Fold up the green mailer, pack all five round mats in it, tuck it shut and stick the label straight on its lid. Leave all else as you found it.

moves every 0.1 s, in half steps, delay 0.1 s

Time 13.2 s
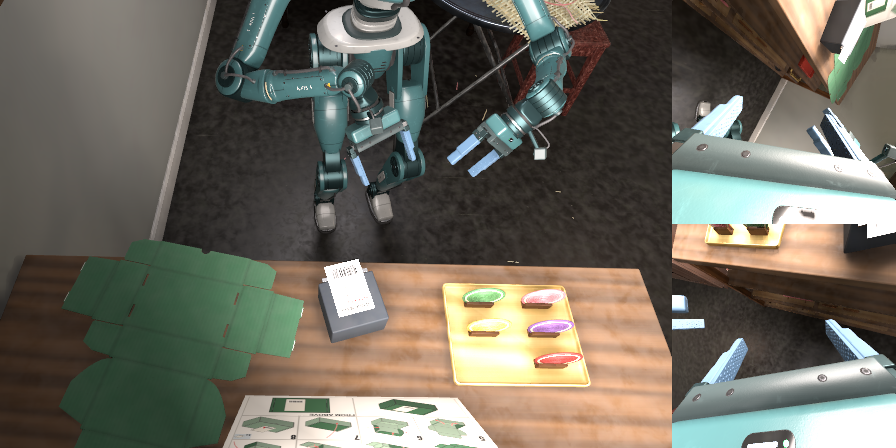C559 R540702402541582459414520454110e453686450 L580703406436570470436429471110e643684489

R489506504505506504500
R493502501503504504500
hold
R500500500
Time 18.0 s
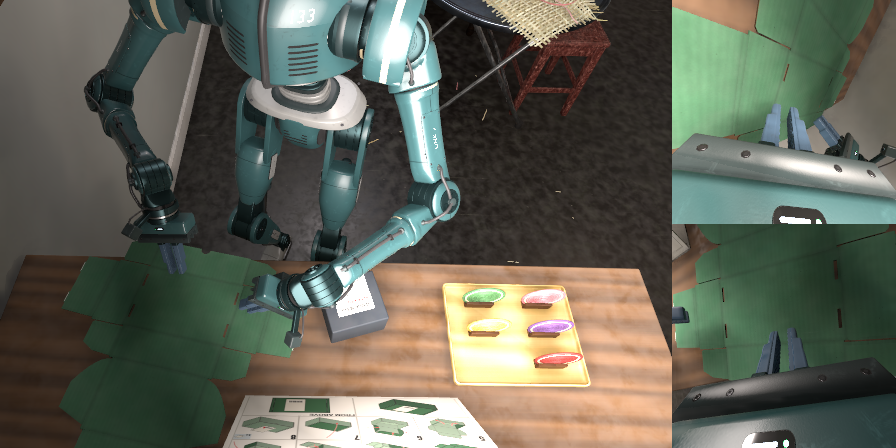C559 R427727347513584447402519506003e380691439 L465727330429571507430429507002e559691376

hold
Re521518507
R501498498e545538517
Re559544521
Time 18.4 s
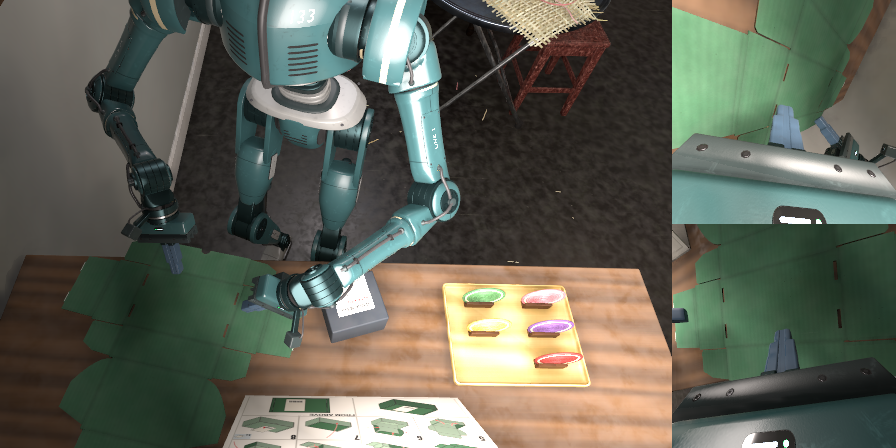C559 R427726347513584447402519507000e384695441 L465727330429571507430429507000e559691376

R502500501e564542519
Re569538519
Re573536514
Re566528511
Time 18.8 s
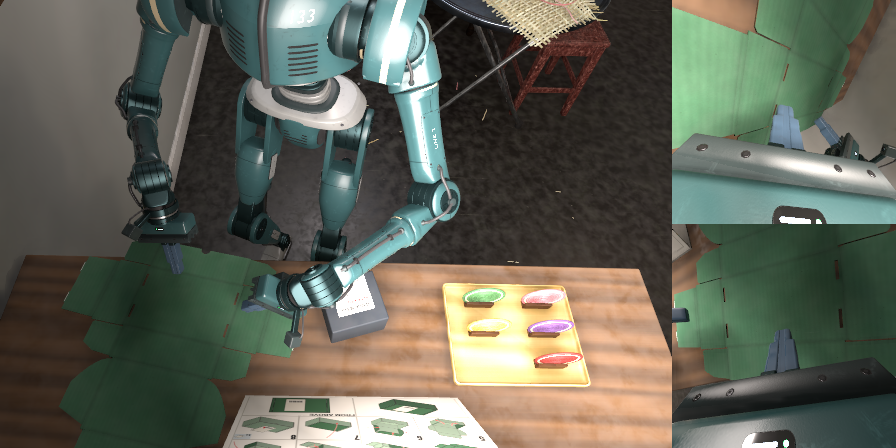C559 R427726347513584447402519507000e399704445 L465727330429571507430429507000e559691376

hold
hold
hold
hold
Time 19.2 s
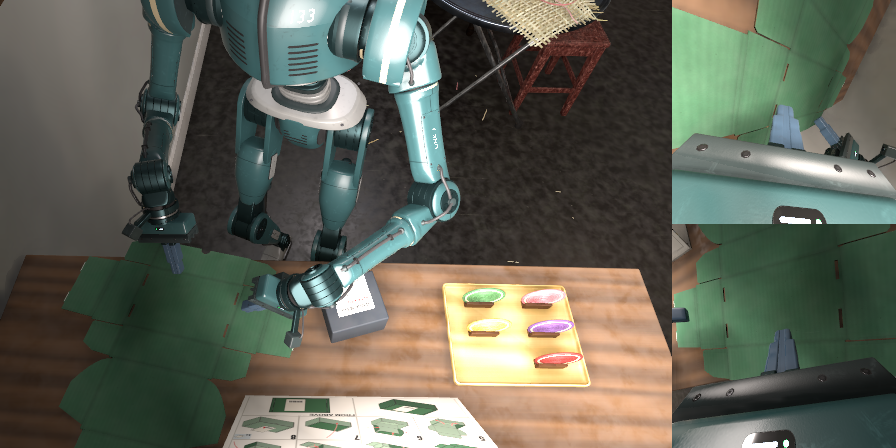C559 R427727347512584447402519507000e403705446 L465727330429571507430429507000e559691376

R498522495499502497500 L492530503501502498500
R496542489497502496500 L486556507504504497500
R497542492 L489554506503502499500
R501528498 L497532501
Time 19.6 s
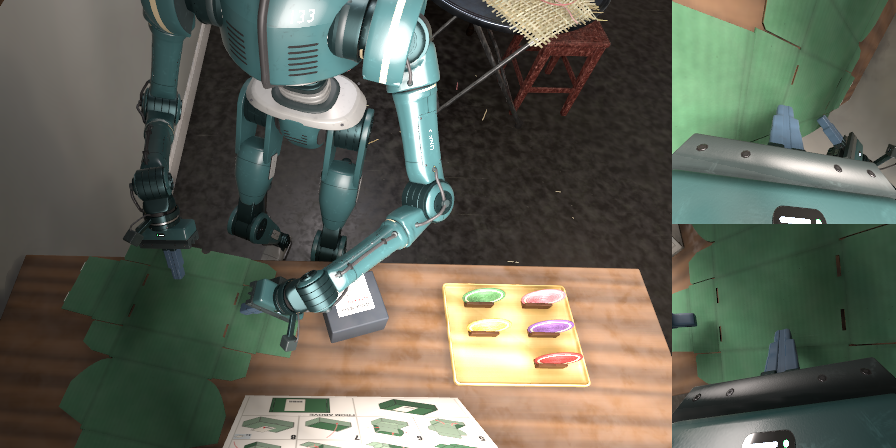C559 R426733346513583446402520508000e404706447 L462735331430571509429430507000e555692377

R502520501 L502518501
R497516501 L497512501
R480512506501496498500 L483510512501496498500
R461512513503490499500 L467510524501490498500
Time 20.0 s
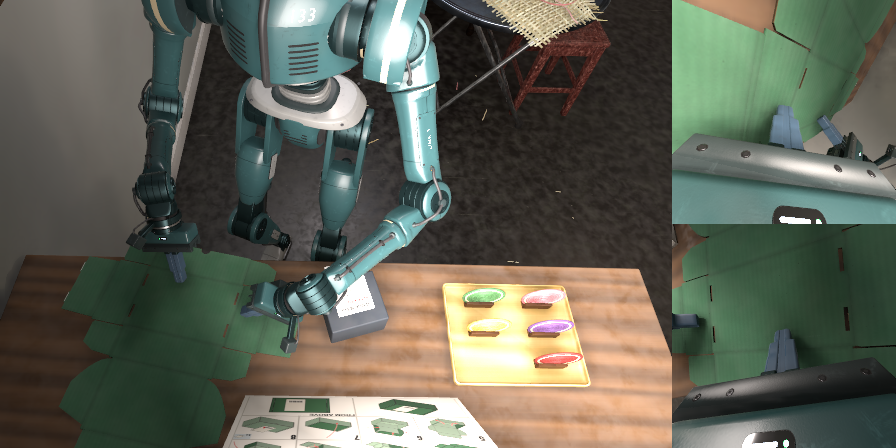C559 R424735346515582445402521505000e403706448 L461737331430571507429429505000e555693378

R450514518504488500500 L456510533501488498500
R448514518504490502500 L454510536501488498500
R448514518504490502500 L455510534503490499500
R448514518504488502500 L453510533503490499500
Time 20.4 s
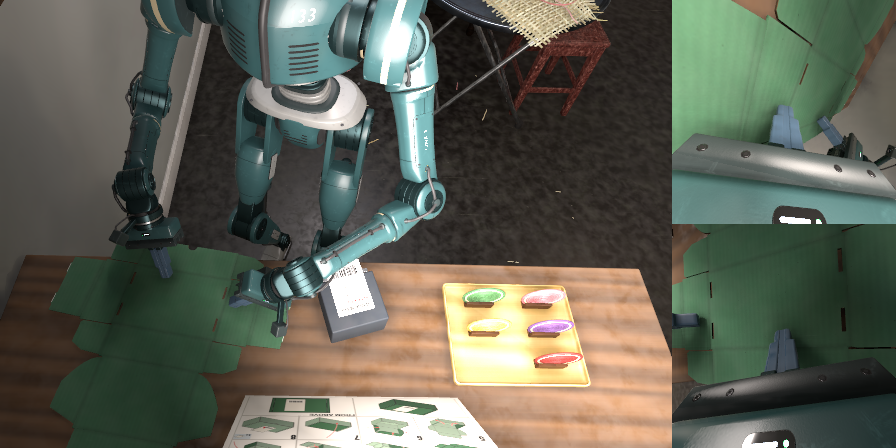C559 R416735349519582446402521498000e395703452 L454737337429571501429429500000e552696381

R450514518503488499500 L453510533503488499500
R450514518503490499500 L455510534501488498500
R501502498500500500500 L499502497500500500514
L502500496500500500505
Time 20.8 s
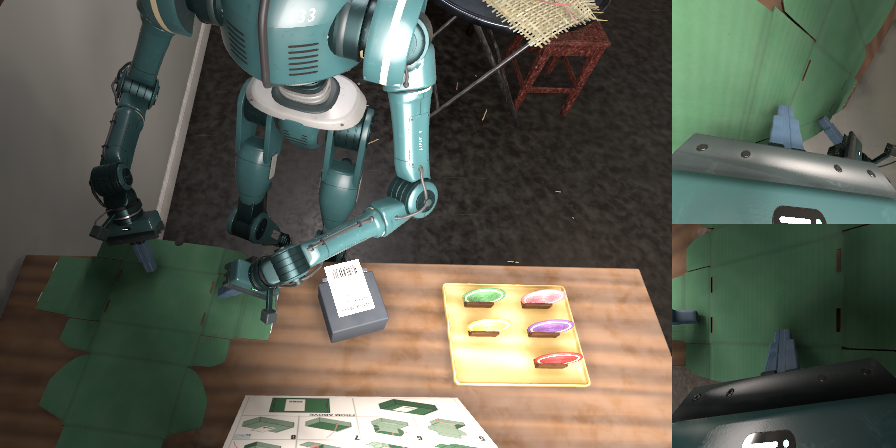C559 R409734351521582446402521493000e389700455 L449736340429571499429429497001e550698383

hold
hold
hold
R500508500 L499504497
R500512500 L498508499
